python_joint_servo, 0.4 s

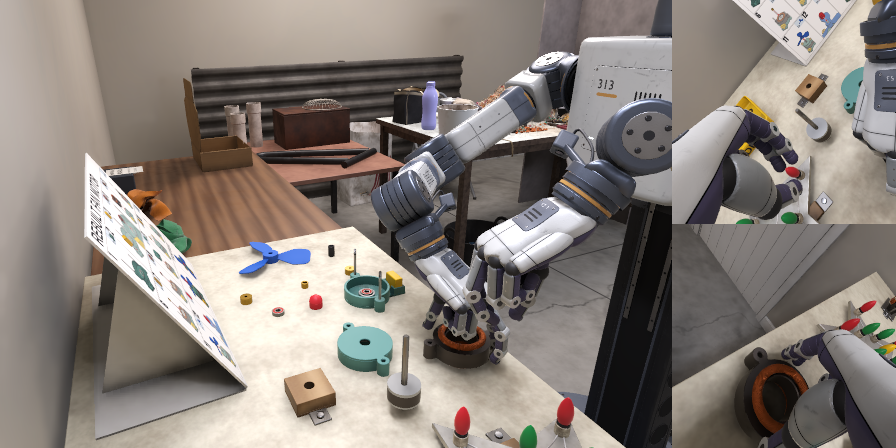R joints 63 2 -62 61 87 -81 -65, 539 105 33, 0 0 -100, -41 91 0, 96, tips 15 -10 124, 24 103 125, 6 104 125, -10 40 66, -21 39 60. L joints 81 58 -76 107 69 -64 31, 587 227 162, 0 0 -100, -94 35 0, 14, tips 15 -32 124, 24 -61 125, 6 -62 125, -10 -40 65, -21 -39 59. Torso joints 665. Base. Camera 942 578 462, -36 -85 -38, -92 40 -2
right.servo_j([1.101, 0.028, -1.090, 1.057, 1.511, -1.414, -1.131])
right.gripper.move(0.096)
right.move_thumb(0.015, -0.010, 0.124)
right.move_index(0.024, 0.103, 0.125)
right.move_middle(0.006, 0.104, 0.125)
right.move_ring(-0.010, 0.040, 0.066)
right.move_little(-0.021, 0.039, 0.060)
left.servo_j([1.409, 1.006, -1.331, 1.862, 1.198, -1.123, 0.543])
left.gripper.move(0.014)
left.move_thumb(0.015, -0.032, 0.124)
left.move_index(0.024, -0.061, 0.125)
left.move_middle(0.006, -0.062, 0.125)
left.move_ring(-0.010, -0.040, 0.065)
left.move_little(-0.021, -0.039, 0.059)
torso.move(0.665)
base.move(0.000, 0.000, 0.000)

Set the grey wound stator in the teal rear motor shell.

right.servo_j([1.091, 0.027, -1.092, 1.051, 1.506, -1.407, -1.143])
right.gripper.move(0.095)
right.move_thumb(0.015, -0.007, 0.124)
right.move_index(0.024, 0.102, 0.125)
right.move_middle(0.006, 0.102, 0.125)
